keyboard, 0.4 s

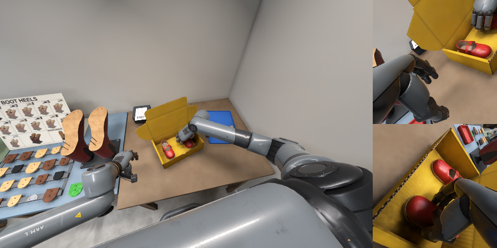R 1 682 412, 6 95 30, -89 19 -41, 46, tips 17 14 124, 26 76 125, 6 79 125, -15 74 121. L -249 576 204, -1 100 0, 9 0 -100, 62, tips 17 -8 123, 27 -86 124, 6 -86 125, -16 -87 121. Base. Head -17 52. Camera 714, 0 78 62, 100 0 0

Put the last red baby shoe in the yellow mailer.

R> f1 x15
